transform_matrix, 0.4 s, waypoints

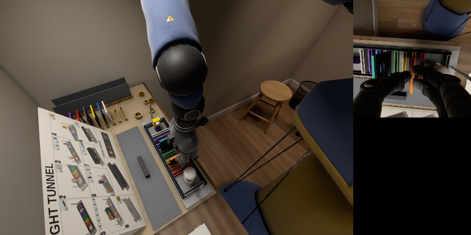R 497 -166 130, 3 -4 -100, -38 92 -4, 0, tips 0 -12 175, 15 10 178, -15 11 177. Base. Camera 549 94 663, -9 -62 -78, -99 13 1
matrix: -0.924 -0.380 0.029 0.497 -0.381 0.924 -0.035 -0.166 -0.014 -0.044 -0.999 0.130; gripper: 0.000; thumb: 0.000 -0.012 0.175; index: 0.015 0.010 0.178; middle: -0.015 0.011 0.177
base: 0.000 0.000 0.000

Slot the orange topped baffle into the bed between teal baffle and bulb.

matrix: -0.925 -0.381 0.007 0.498 -0.381 0.925 -0.002 -0.167 -0.005 -0.004 -1.000 0.154; thumb: 0.000 0.005 0.167; index: 0.015 -0.004 0.172; middle: -0.015 -0.002 0.172
